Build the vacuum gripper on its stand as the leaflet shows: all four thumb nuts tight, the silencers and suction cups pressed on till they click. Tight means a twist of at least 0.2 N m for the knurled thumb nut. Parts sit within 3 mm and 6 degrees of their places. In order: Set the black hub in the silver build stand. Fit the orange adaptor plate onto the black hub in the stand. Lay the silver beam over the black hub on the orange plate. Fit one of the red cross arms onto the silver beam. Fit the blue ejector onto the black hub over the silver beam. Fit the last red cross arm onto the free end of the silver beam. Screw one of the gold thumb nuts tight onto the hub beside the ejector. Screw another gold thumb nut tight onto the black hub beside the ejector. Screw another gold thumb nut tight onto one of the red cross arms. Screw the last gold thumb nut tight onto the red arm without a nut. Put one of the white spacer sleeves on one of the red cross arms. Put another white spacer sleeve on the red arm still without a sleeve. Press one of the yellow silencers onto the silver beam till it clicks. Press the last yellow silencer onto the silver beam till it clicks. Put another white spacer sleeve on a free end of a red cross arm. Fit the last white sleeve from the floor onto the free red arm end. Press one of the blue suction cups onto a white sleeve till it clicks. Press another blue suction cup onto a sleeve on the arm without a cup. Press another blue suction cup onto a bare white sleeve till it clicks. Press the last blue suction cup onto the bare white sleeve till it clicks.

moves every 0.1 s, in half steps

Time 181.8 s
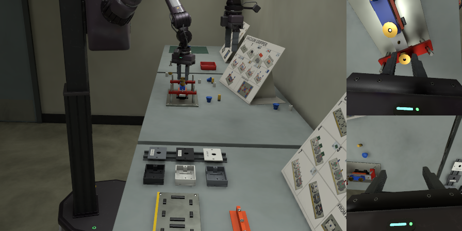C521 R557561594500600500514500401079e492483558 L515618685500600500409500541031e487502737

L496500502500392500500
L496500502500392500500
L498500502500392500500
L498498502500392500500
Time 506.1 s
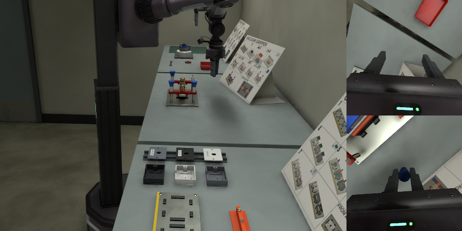C521 R550606669501600500555500584024e548509600 L547562787501600499592500540080e472485790

R412490558
R416494554500498500500
R427498547
R446504532502498500500
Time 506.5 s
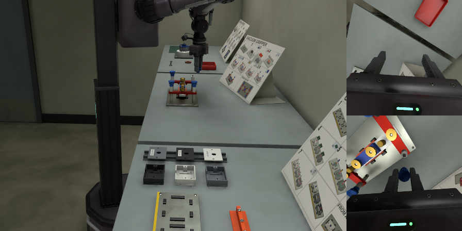C521 R532604681501600500553500585024e551507616 L547562787501600499592500540080e472485790

R465508520
R483506509
R496502500500500502508
R498500498500500500508
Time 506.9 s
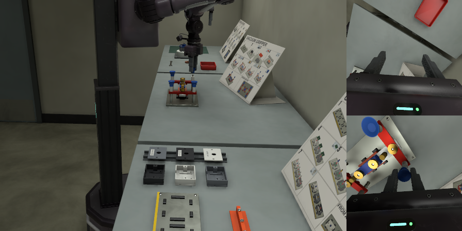C521 R527606684500600500553500585027e551508621 L547562787501600499592500540080e472485790

R498500498500500500508
R498498498500500500508
R498498498500500500508
R498498498500500500508
hold
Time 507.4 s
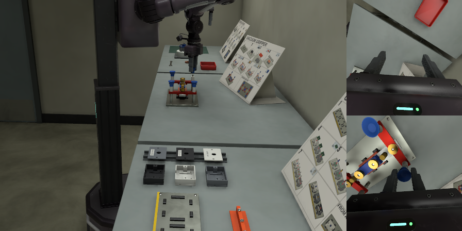C521 R527606684500600500553500585029e551508621 L547562787501600499592500540080e472485790

R498500496500500500508
hold
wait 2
R500500498500500500508
R500500496
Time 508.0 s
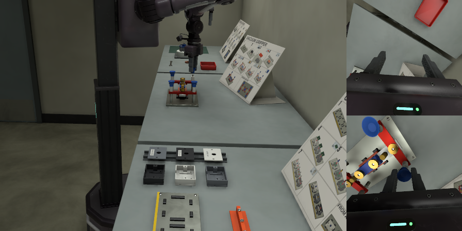C521 R527606684500600500553500585029e551508621 L547562787501600499592500540080e472485790

hold
R498498498
hold
hold
R500506500
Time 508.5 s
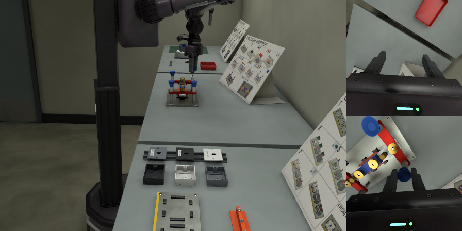C521 R527606684500600500553500585029e551508621 L547562787501600499592500540080e472485790

R502512502502500498500
R500512502
R498508500
R498508498
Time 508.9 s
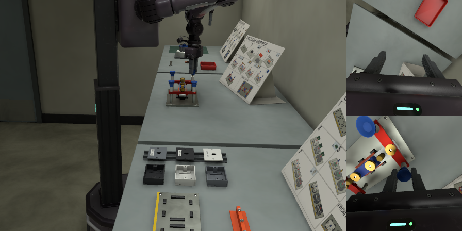C521 R528609685500600501553499585029e552510621 L547562787501600499592500540080e472485790

R498508496
hold
hold
hold
R498504498500500500490
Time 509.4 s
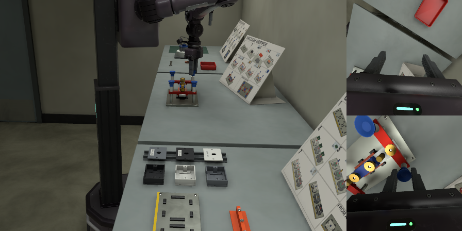C521 R528610685500600501553499585029e552511622 L547562787501600499592500540080e472485790

R498510498
R498512498
R500510498
R498512498
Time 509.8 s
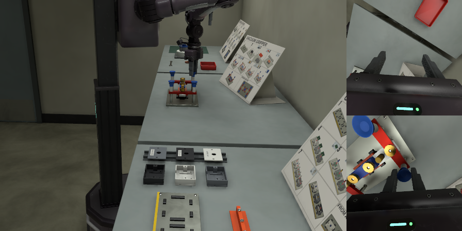C521 R528611685501600501553499585028e552512622 L547562787501600499592500540080e472485790

R498508498
R498504498e500496506
R498500498
R498496498
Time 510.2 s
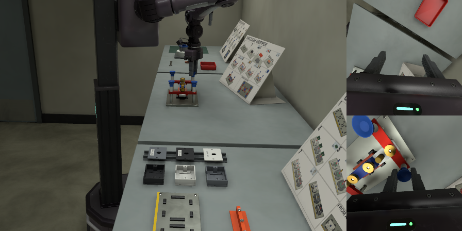C521 R528611685501600501553499585028e552511622 L547562787501600499592500540080e472485790

R498490498
hold
hold
hold
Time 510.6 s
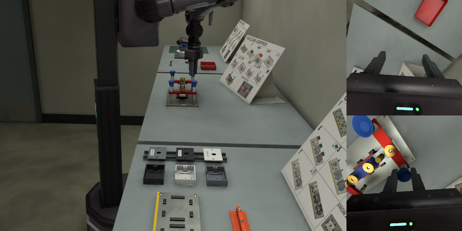C521 R528610685501600501553498585028e552510622 L547562787501600499592500540080e472485791

hold
R500496498
R500500498498500502510
hold
R498498498
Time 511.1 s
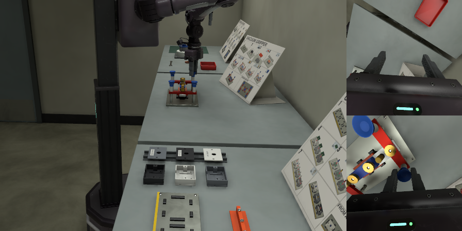C521 R528611685501600501552499585028e552511622 L547562787501600499592500540080e472485791

hold
R498496496
R498480496
R496458496500500500504
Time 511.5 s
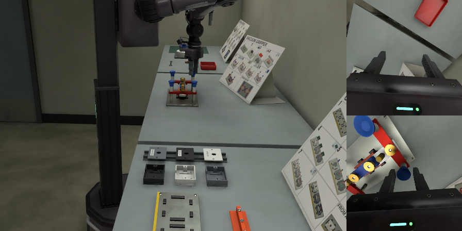C521 R528609685500600500552500585038e552509622 L547562787501600499592500540080e472485791

R499438492e487456483
R503428484500500500505e478434472
R510434465e475444450
R518448443500500500504e479470426
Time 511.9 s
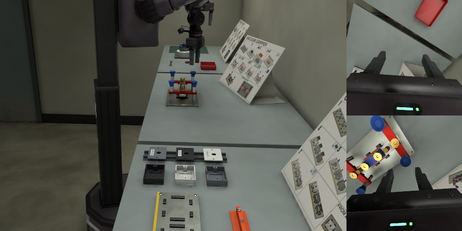C521 R529595681501600501552499585047e548498614 L547562787501600499592500540080e472485790

R525466424e478488410
R532480410500500502505e471498402
R533486404e459494401
R533486406498500500504e450490408
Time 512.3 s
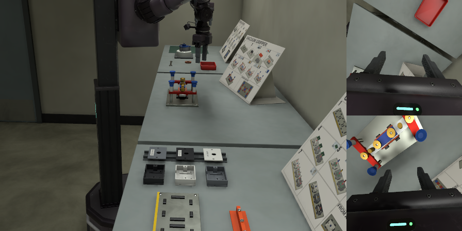C521 R536589662500600501553499585056e540496592 L547562787501600499592500540080e472485790

R532484408e448504410
R532486408500500500505e446520412
R533486406
R533486406498500498503
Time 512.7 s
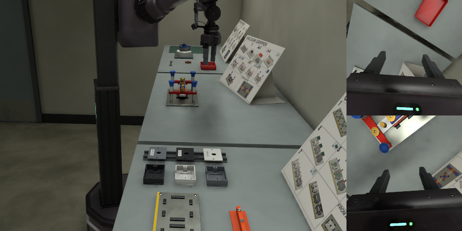C521 R544586642500600501552499585065e527499571 L547562787501600499592500540080e472485790

R532488414
R527488424498500500500e457522459
R520490441e464504473
R515494461e477494486
